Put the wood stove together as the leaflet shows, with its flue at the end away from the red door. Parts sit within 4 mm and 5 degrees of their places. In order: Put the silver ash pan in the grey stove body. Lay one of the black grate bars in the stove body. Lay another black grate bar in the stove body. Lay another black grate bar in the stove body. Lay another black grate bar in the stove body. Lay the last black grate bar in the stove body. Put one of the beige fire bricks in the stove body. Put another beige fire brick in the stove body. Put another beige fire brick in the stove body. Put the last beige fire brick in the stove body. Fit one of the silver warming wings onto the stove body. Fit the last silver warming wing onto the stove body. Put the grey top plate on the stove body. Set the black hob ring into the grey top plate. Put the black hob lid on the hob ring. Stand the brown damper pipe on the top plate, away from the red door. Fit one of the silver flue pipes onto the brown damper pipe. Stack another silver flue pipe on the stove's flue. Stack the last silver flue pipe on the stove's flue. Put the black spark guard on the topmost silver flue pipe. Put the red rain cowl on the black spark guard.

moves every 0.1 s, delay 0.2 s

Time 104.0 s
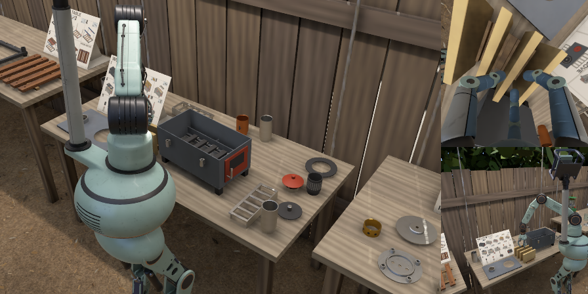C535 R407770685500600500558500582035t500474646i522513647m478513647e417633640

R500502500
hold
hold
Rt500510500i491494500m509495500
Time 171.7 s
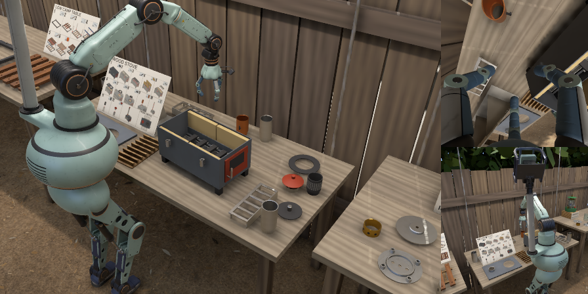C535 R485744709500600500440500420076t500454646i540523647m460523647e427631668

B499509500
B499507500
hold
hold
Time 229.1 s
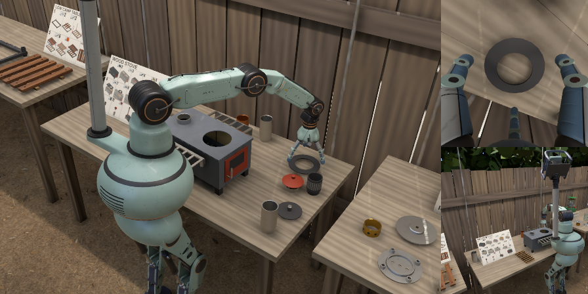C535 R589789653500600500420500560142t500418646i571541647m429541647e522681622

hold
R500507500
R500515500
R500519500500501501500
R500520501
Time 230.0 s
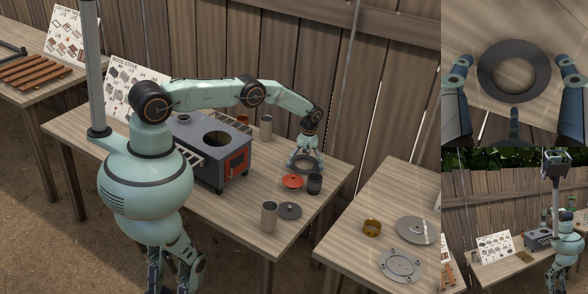C535 R589799654499600500421499561142t500418646i571541647m429541647e521692621

hold
hold
Rt500512500i489494500m510495500
Rt500513500
Rt500511500i491495500m509495499
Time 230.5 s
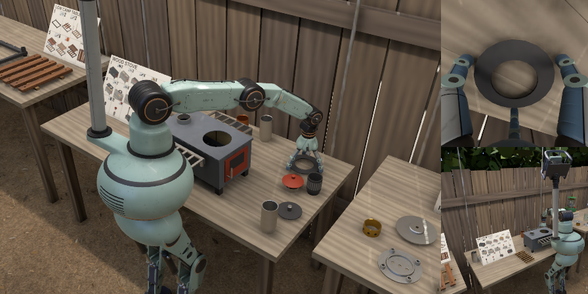C535 R589801654499600500421499561142t500418646i571541647m429541647e521695621

Rt500501502i497498502m502499502
Rt500509504i485491505m515491505
Rt500520504i472483504m528483505
Rt500522503i470482503m530482503
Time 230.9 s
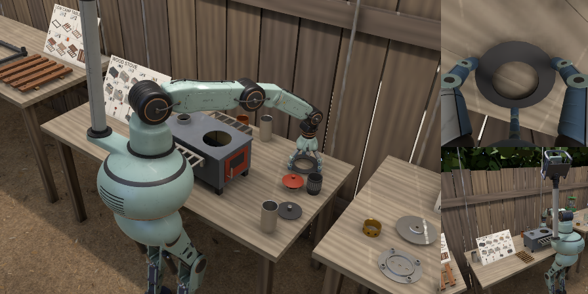C535 R589801653499600500421499561130t500427646i563537647m437537646e521695621

Ri470484501
Ri471486501
Rm530483502
hold
R500494500
R500483500
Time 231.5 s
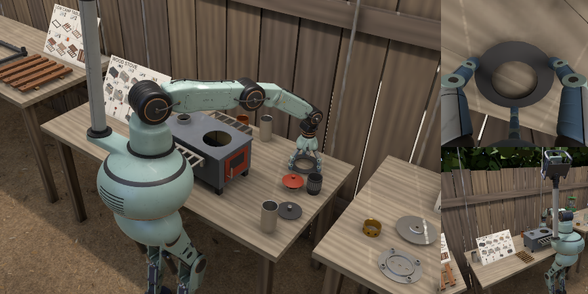C535 R589800654499600500421499561126t500428648i561533649m438536648e521695621

R500466500
R497449500i471487501
R493439499
R487436497500501500500
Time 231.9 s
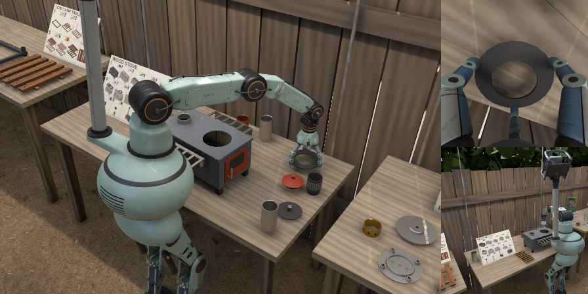C535 R589791653499600500421499561126t500428648i561533649m438536649e522685622

R480437496
R471440494499501501500
R462447492499501501500i470488501m530482502
R453454490500501501500
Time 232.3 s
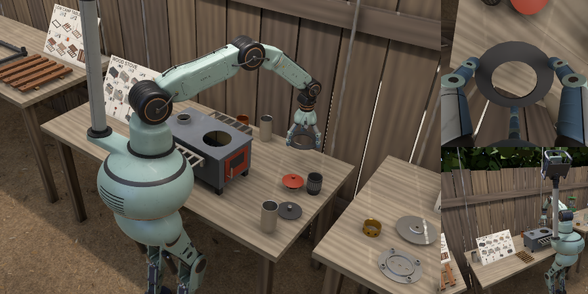C535 R582764652500600501421500562126t500428648i561534649m438535648e518654622

R446466489500502501500
R442476488
R448486489
R460493492499501501500
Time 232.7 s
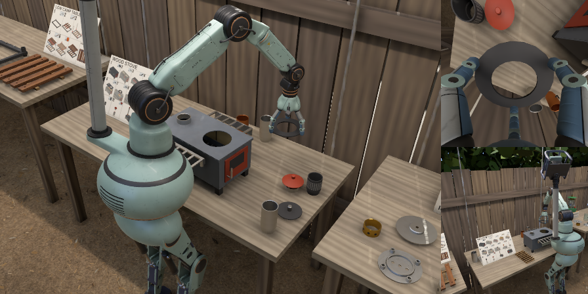C535 R561747648500600501423500564126t500428648i560534649m437535648e506627619

R476498495
R490499498
hold
hold
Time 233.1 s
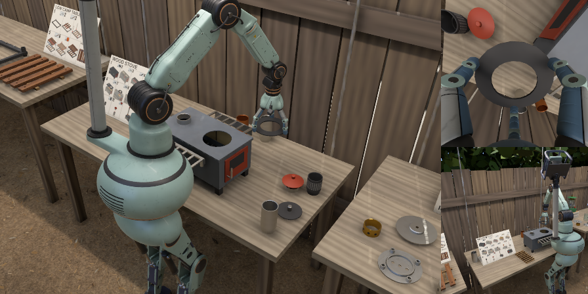C535 R547744645500600500423500564126t500428648i560534649m437535648e496616617

B498503500
B493509500
B488517500
B485522500
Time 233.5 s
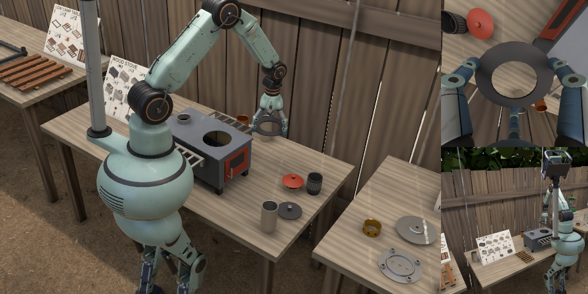C535 R546745645499600500423500564126t500428648i560534649m437535648e496616617

B486520500
B490514500
hold
hold
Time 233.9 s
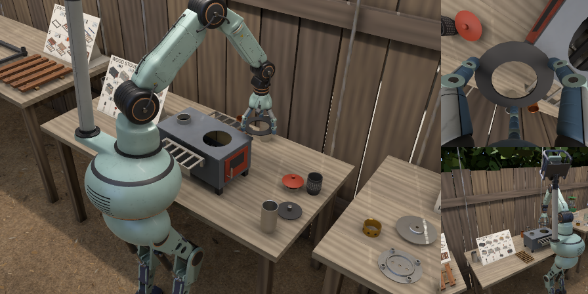C535 R535744645500600499423500564126t500428648i560534649m437535648e486616617

hold
Rt499521502i471488501m532483502
hold
hold
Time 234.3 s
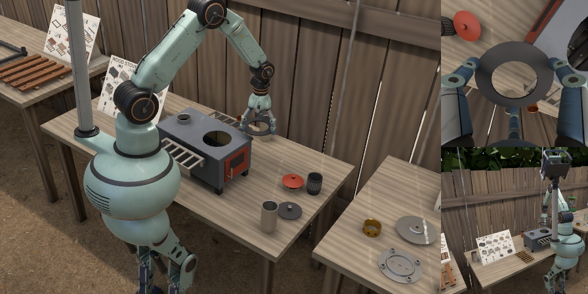C535 R535745645500600500423500564126t500428648i560534649m437535648e484616617

hold
R491499498
R479499496500501500500
R465499493
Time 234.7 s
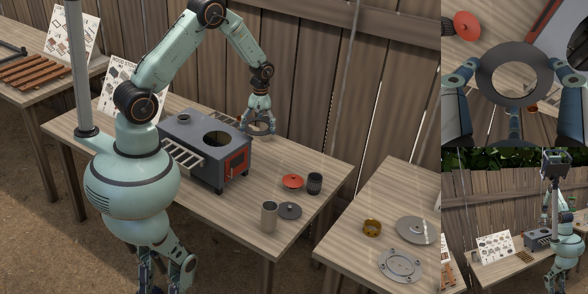C535 R534745645500600500423500564126t500428648i560534649m437536648e485616617

R455499491500501500500
R449500490500502500500
R447501489500502501500
R449503490500501501500
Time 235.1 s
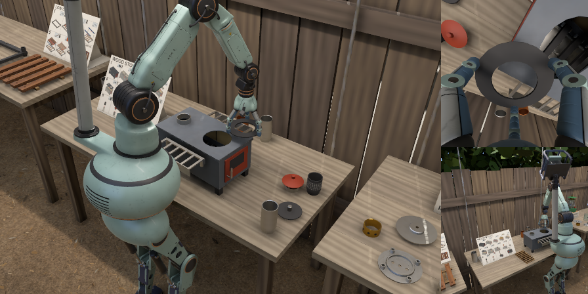C535 R518745642500600500425500566126t500428648i560535649m437536648e478610617

R453504491500501501500
R466506493500501501500
R478507495500501501500t499520502i470488501m532481502
R489505498
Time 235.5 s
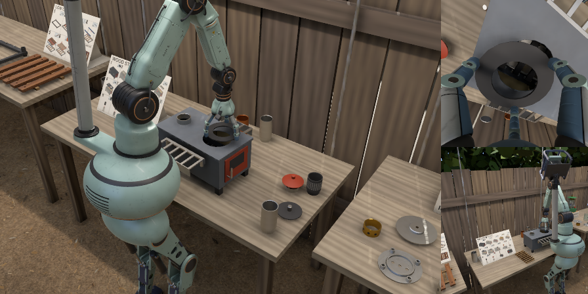C535 R499746638500600500426500567126t500428648i560535649m437536648e469604616

hold
R500499500t499520502m533482502
Rt499520502
Rt499520502
R500501499t499520502
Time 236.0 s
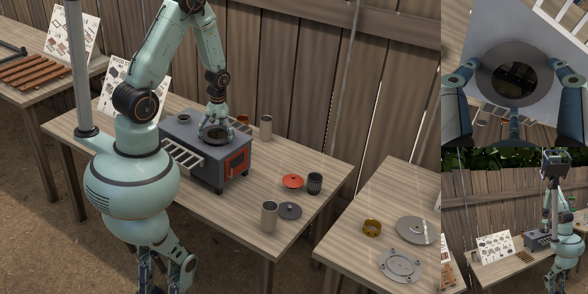C535 R493749636499600500426500568126t500428648i560535649m437535648e468604618

R500503499500501499500t499520502
R500504499t498520502
R500504500t498520502i471488502
R500504500t498520502m534482502
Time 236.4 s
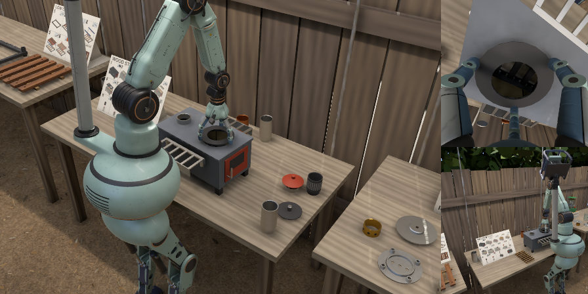C535 R493750636500600499427500568126t500428648i560535649m437536648e469605618

R500503500t498520502
R500502500t498519502m534481502
Rt498519502
Rt498519502
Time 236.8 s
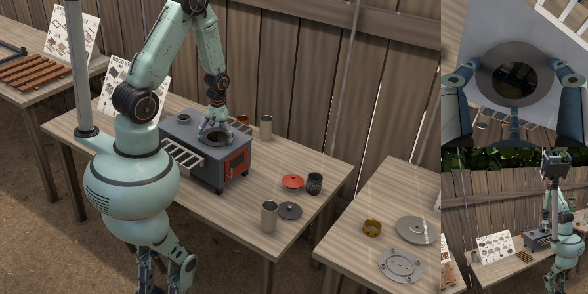C535 R493752636500600499427500568126t500429648i560535649m438536648e470606619

Rt498519502m532482502
R500501500t499514502i478491502m525486503
Rt499505501i493497501m508495502
Rt500499500i501501500m499501500
Rt500497500i503502500m497502500
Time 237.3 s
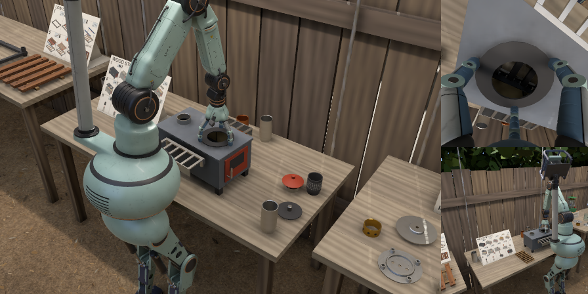C535 R493752636499600500427500568126t500429648i560535649m437536648e470606619

Rt500495500i504502501
Rt500493500i507504500m495503500
R500500500t500493498i508504498m494503498
Rt500496499i507504497m494503498
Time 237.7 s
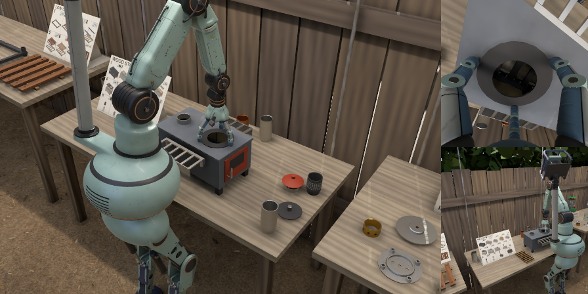C535 R493752636500600500427500568134t500425648i564537649m434538648e471606619

R500498500t500498499i505503497m497502498
R500488500i501501499m500500499
R500478500i499499500m501500500
R500475499
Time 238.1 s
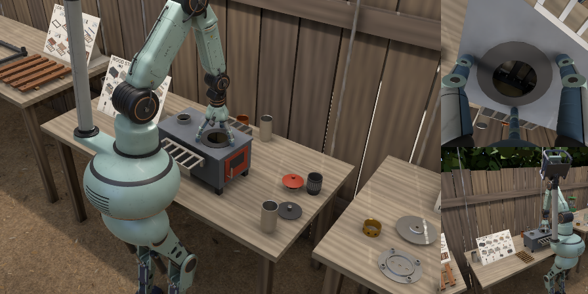C535 R493752636500600500427500568142t500418647i572542646m428541647e470606619

R500477499
R500486500
hold
hold
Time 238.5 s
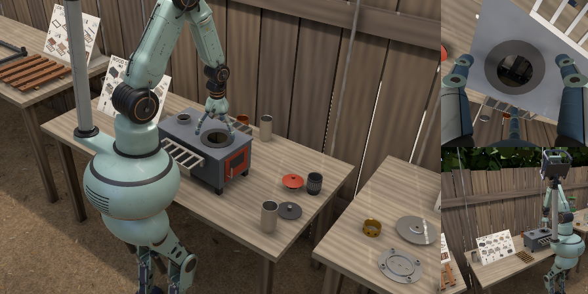C535 R493742636500600500427500568142t500418647i571541646m429541646e464600613

hold
R510500492t500506500i495497500m505497500
R523501482500499500500t500512500i489494500m510494500
R536502471t500511500i490494500m510494500
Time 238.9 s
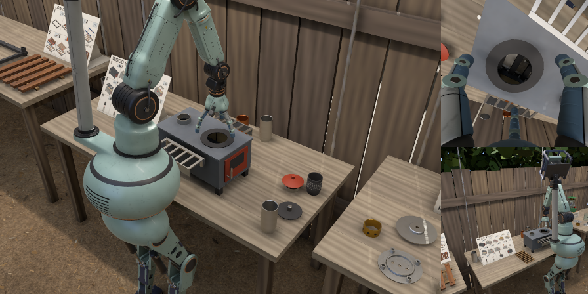C535 R493741636500600500427500568142t500418647i571541646m429541647e463599613

R546503463500498500500t500509500i490495500m509494500
R550504460500498500500t500506500i490494500m510494500
R552506459500498500500t500505500i490494500m510494500
R551509459500498499500t500505500i490494500m510495500
